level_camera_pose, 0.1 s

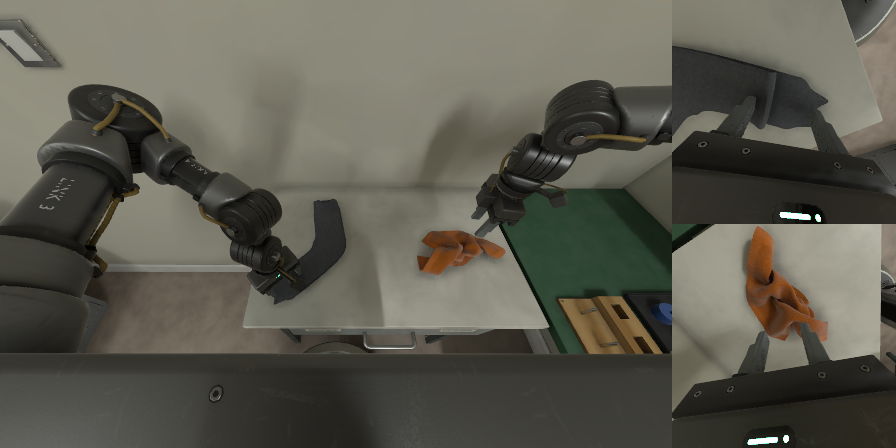R 367 470 330, 0 100 0, -17 0 -98, 44. L -139 592 222, 7 100 6, -74 9 -67, 76. Base. Head 0 55. Camera 1422, 0 82 57, 100 0 0
R592617332500600500483500402044 L465648306507600506426509433076 B500500500 E500500

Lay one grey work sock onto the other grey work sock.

L466651306508599507426510433051
